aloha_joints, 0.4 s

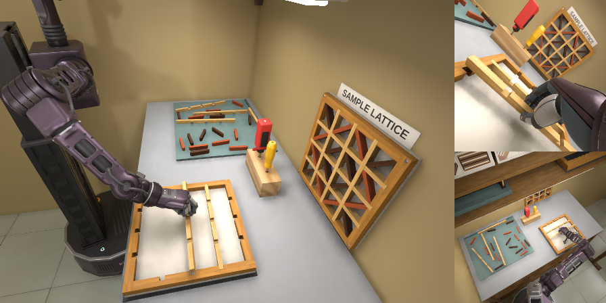R joints 33 113 -93 88 70 22 34, 266 -636 52, 25 -14 -96, 92 -27 28, 7, tips 13 30 104, 21 50 105, 6 50 105, -8 35 47, -18 35 43. Torso joints 635. Base. Camera 141 -1055 614, 41 68 -61, 88 -48 5
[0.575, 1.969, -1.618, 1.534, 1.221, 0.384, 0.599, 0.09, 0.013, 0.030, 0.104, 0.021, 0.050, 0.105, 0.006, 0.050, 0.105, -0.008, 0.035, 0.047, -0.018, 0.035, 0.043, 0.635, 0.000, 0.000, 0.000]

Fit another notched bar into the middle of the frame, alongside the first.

[0.594, 1.946, -1.644, 1.519, 1.244, 0.390, 0.569, 0.00, 0.015, 0.042, 0.100, 0.019, 0.043, 0.103, 0.005, 0.045, 0.103, -0.008, 0.035, 0.047, -0.018, 0.035, 0.043, 0.635, 0.000, 0.000, 0.000]
